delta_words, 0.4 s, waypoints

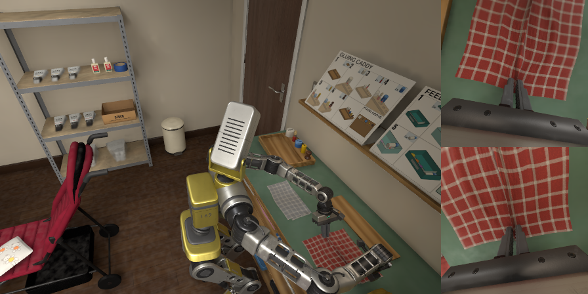R 575 1079 534, -3 100 9, 95 -1 33, 7. L 506 1077 739, 13 92 -37, -95 0 -32, 7. Base. Camera 1093, 0 60 80, 100 0 0

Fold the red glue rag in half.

R left 10 down 1 near 3 tipaway 0 close 1 L left 9 up 1 near 3 tipaway 0 close 5 B500500500
